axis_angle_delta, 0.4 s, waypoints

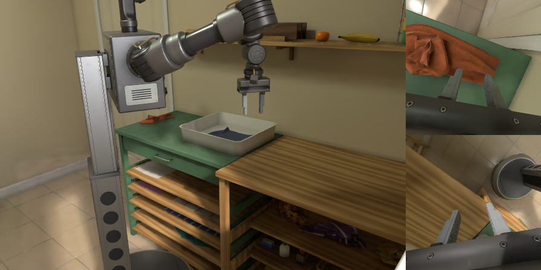R 432 -290 342, 0 0 -100, -98 22 0, 48. L 329 863 97, 9 26 -96, 82 53 22, 40. Base. Camera -150 -1420 704, 30 89 -34, 94 -33 -4

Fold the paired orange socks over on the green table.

right position: 0.0 0.0 0.0
left position: 0.5 0.2 -0.1; rotation: 0.63 0.36 -0.69 1.8
base: 0.0 0.0 0.0
